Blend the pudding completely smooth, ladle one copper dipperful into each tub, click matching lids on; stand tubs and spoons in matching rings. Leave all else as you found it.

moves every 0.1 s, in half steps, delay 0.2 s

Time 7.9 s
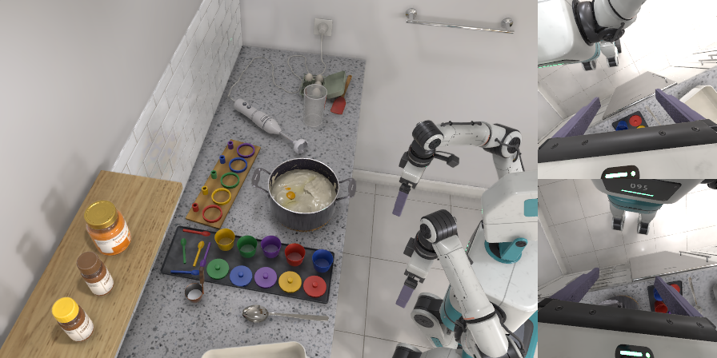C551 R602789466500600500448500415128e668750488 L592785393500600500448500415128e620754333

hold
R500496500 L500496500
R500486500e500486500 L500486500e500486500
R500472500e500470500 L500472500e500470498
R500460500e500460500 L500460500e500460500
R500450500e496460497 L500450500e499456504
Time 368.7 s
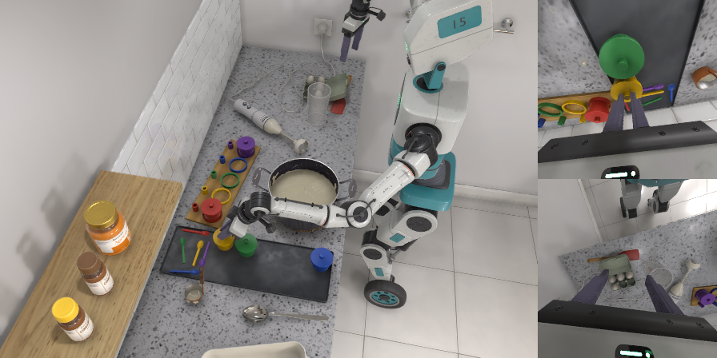C551 R578786642494600504442500418085e641737683 L459838466450585515471500404015e565801459

L507436530500484500500
L511432546500476500500
L510438562500470500500
L506448576500468500500e478486525
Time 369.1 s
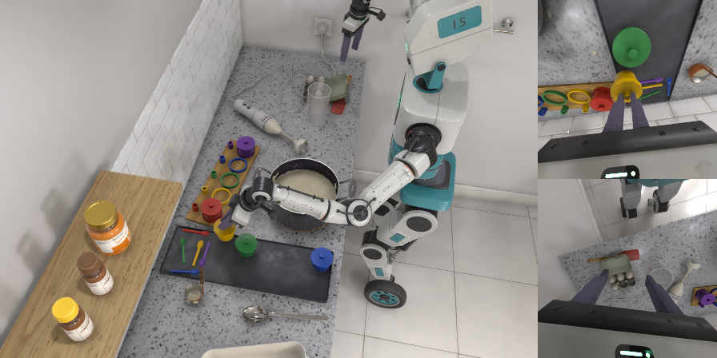C551 R578786642494600504442500418085e641737683 L461826472448585509482500402015e564799460

L499458581502468500500
L492472586502466500500
L486486589500466500500
L480502586500466500500
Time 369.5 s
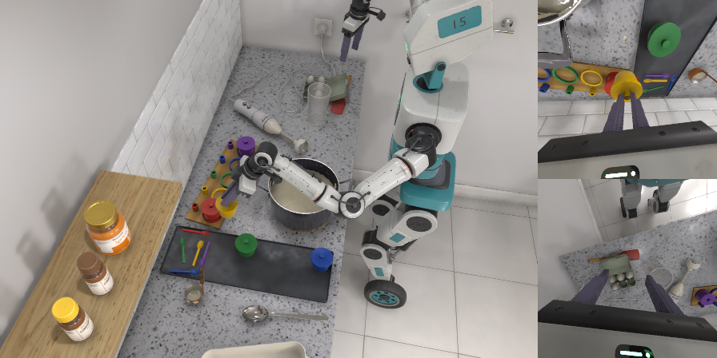C551 R578786642494600504442500418085e641737683 L461817489448585496507500400015e557796468

L475516581502468502500
L472530570502470502500
L476540559500472500500
L481536540500480500500
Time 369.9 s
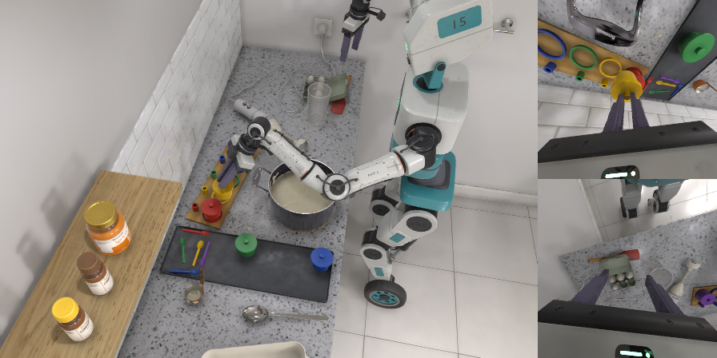C551 R578786642494600504442500418085e641737683 L456820507450585483532500405015e549796486

L488524522500488502500
L495512507
hold
L500500500
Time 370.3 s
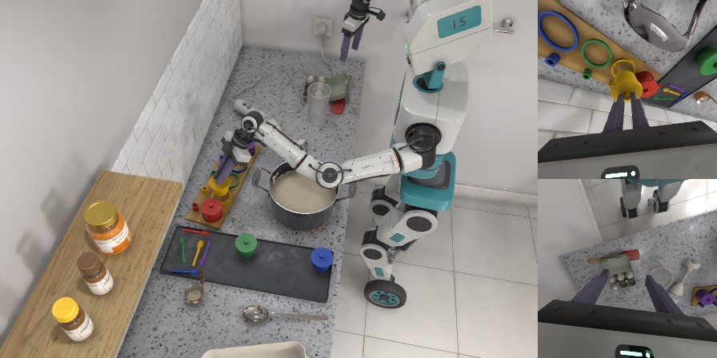C551 R578786642494600504442500418085e641737683 L453826513452585478542500409015e547796494

hold
hold
hold
hold
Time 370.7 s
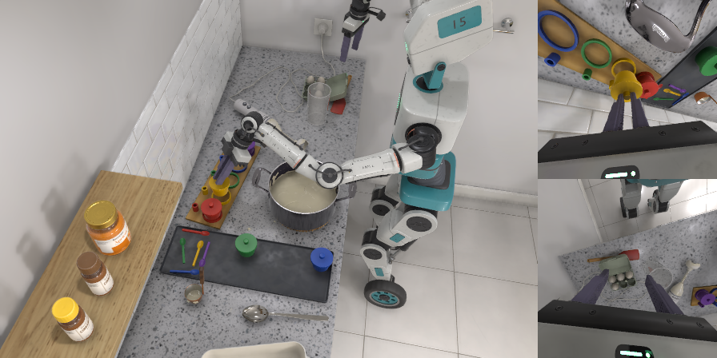C551 R578786642494600504442500418085e641737683 L453826513452585478541500409015e547796494

hold
L500516502
L500532502
L499542504
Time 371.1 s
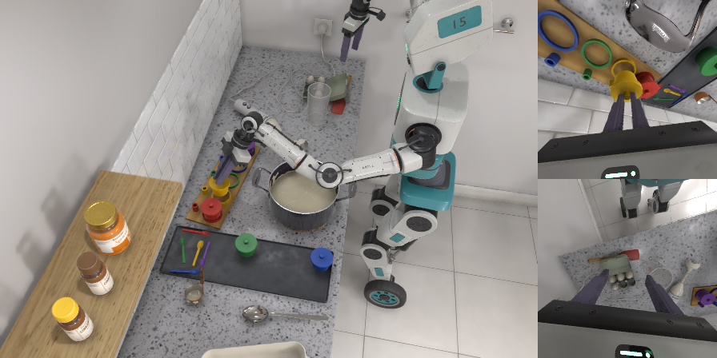C551 R578786642494600504442500418085e641737683 L453827513452585478542500409015e547797494

L500544502
L502534502
L502520500500500500525
L500508500
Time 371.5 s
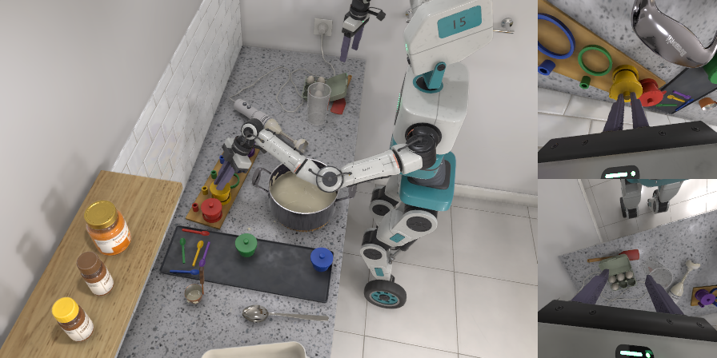C551 R578786642494600504442500418085e641737683 L453836513452585478541500409015e548801494

hold
hold
hold
hold
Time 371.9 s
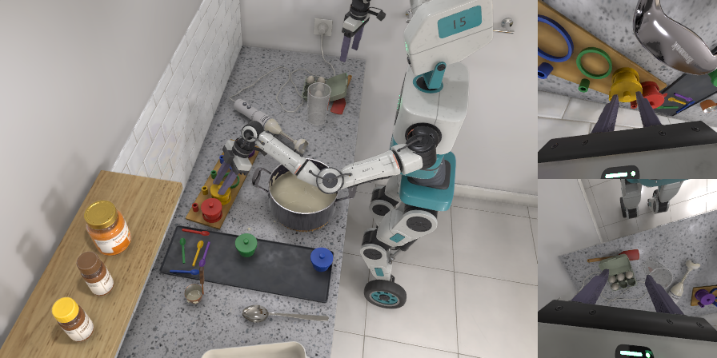C551 R578786642494600504442500418085e641737683 L453837513452585478542500409040e548802494

hold
hold
hold
L500488500
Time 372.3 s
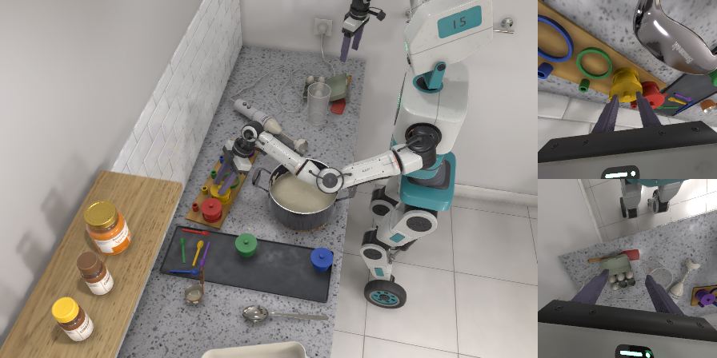C551 R578786642494600504442500418085e641737683 L453837513452585478542500409040e548802494

L503476496
L509462483502504498500
L518454466502510498500
L528460442502516498500
